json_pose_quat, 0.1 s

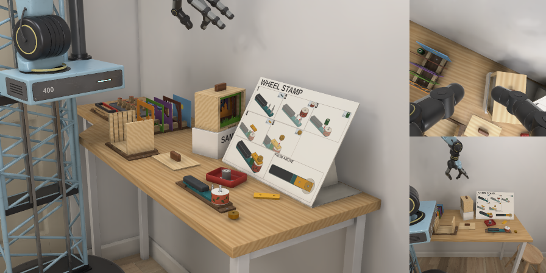R 322 427 424, -5 44 -90, 98 19 4, 35, tips 0 -30 176, 30 124 157, 0 28 178, -30 124 157. Base. Camera 1678 -856 609, -68 67 -30, 70 71 0
{"arm": {"position": [0.322, 0.427, 0.424], "rotation": [0.165, -0.615, -0.754, -0.159], "gripper": 0.035, "thumb": [0.000, -0.030, 0.176], "index": [0.030, 0.124, 0.157], "middle": [0.000, 0.028, 0.178], "ring": [-0.030, 0.124, 0.157]}, "base": [0.000, 0.000, 0.000]}

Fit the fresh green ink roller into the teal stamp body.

{"arm": {"position": [0.321, 0.429, 0.424], "rotation": [0.164, -0.616, -0.753, -0.160], "ring": [-0.030, 0.124, 0.158]}}
